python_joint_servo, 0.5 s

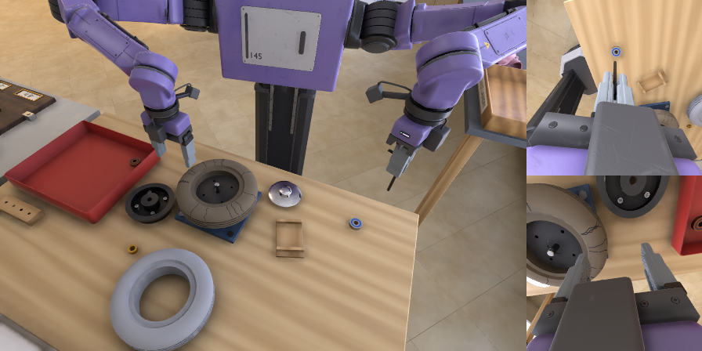R joints 111 55 67 120 -53 -96 103, 429 -191 139, -1 -1 -100, -20 -98 1, 75. L joints 137 67 52 116 -38 -108 132, 441 300 227, 0 0 -100, 82 -57 0, 8. Torso joints 713. Base. Camera 898 123 637, -67 -13 -73, -22 98 2
right.servo_j([1.933, 0.957, 1.175, 2.097, -0.929, -1.674, 1.798])
right.gripper.move(0.075)
left.servo_j([2.392, 1.171, 0.907, 2.017, -0.660, -1.882, 2.306])
left.gripper.move(0.008)
torso.move(0.713)
base.move(0.000, 0.000, 0.000)

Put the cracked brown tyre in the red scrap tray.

right.servo_j([1.869, 0.825, 1.184, 2.023, -0.983, -1.595, 1.823])
left.servo_j([2.391, 1.172, 0.906, 2.017, -0.661, -1.880, 2.305])
left.gripper.move(0.000)
